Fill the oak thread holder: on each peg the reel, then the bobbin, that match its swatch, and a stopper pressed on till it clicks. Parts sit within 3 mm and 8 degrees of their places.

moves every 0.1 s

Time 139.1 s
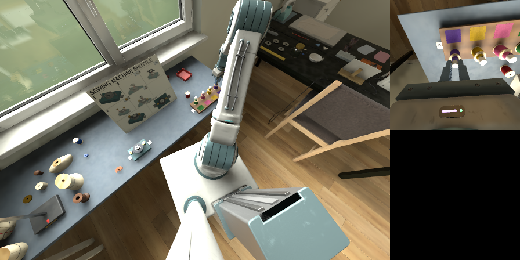C565 R533672422493599508427500432015e533551355

R500503500
R500506500
R500507500
R500510500
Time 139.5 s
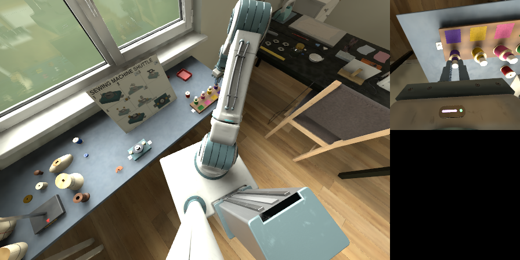C565 R533673422493599508427500432015e533552356

R500511500
R500512500
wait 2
R500505500
R500500500
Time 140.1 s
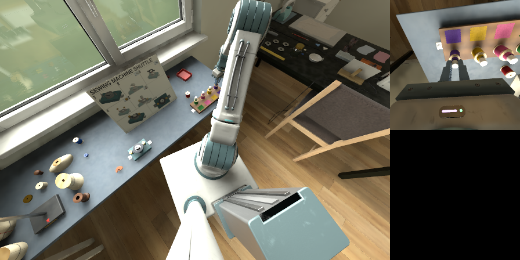C565 R533673422493599508427500432015e533552356

R500498500
hold
hold
R500500500
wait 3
